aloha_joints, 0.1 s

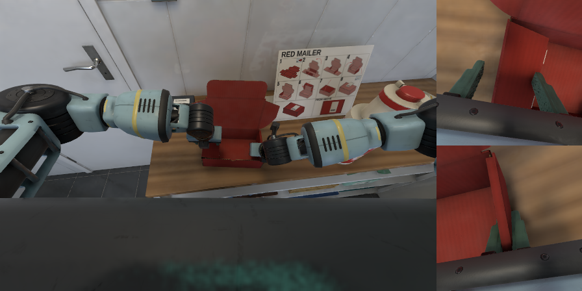R joints 106 37 -122 118 32 -66 106, 479 -173 20, 54 -2 -84, -4 -100 0, 9. L joints 103 21 -102 106 59 -77 88, 480 45 74, 33 -1 -94, -5 -100 0, 73. Torso joints 452. Base. Head 0 57. Camera 154 1 553, 54 0 -84, 0 -100 0
[1.804, 0.368, -1.778, 1.846, 1.033, -1.340, 1.542, 0.66, 1.854, 0.646, -2.125, 2.054, 0.566, -1.160, 1.843, 0.08, 0.452, 0.000, 0.000, 0.000, 0.001, 1.000]

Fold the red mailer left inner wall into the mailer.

[1.776, 0.345, -1.808, 1.842, 0.920, -1.329, 1.597, 0.48, 1.825, 0.640, -2.138, 2.039, 0.499, -1.164, 1.872, 0.00, 0.451, 0.000, 0.000, 0.000, 0.001, 1.000]
